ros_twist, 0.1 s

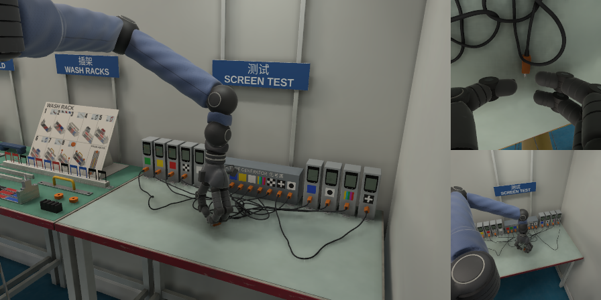R 338 -664 29, -9 9 -99, -90 -44 4, 23, tips 0 -24 159, 15 21 160, -15 22 160. Base. Camera -601 -590 543, 95 -12 -30, -12 -99 2

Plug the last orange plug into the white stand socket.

twist: {linear: {x: 0.001, y: -0.005, z: -0.033}, angular: {x: 0.00, y: 0.00, z: 0.00}}
gripper: {position: 0.023}
thumb: {thumb_x: 0.000, thumb_y: 0.000, thumb_z: 0.000}
index: {index_x: 0.000, index_y: 0.000, index_z: 0.000}
middle: {middle_x: 0.000, middle_y: 0.000, middle_z: 0.000}
cmd_vel: {linear: {x: 0.000, y: 0.000}, angular: {z: 0.00}}
